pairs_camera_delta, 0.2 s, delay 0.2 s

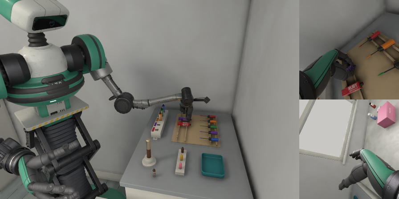R -173 150 428, 97 -26 5, 21 66 -72, 96, tips 15 -12 123, 21 106 124, 4 106 125, -13 107 122, -28 104 102. L 229 112 1139, 1 91 42, -24 41 -88, 14, tips 15 -31 125, 24 -60 126, 7 -61 126, -10 -40 66, -21 -39 59. Base. Camera 610, -4 -91 -42

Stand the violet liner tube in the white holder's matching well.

R: position x=+0 y=+0 z=+0 | L: position x=-1 y=-15 z=-7 grip=-14 thumb thumb_x=+2 thumb_y=-18 thumb_z=-6 index index_x=-2 index_y=+8 index_z=-3 middle middle_x=-1 middle_y=+8 middle_z=-4 ring ring_x=+0 ring_y=+0 ring_z=-3 little little_x=+0 little_y=+0 little_z=-3 | base forward=+0 left=+0 turn_left=+0.0
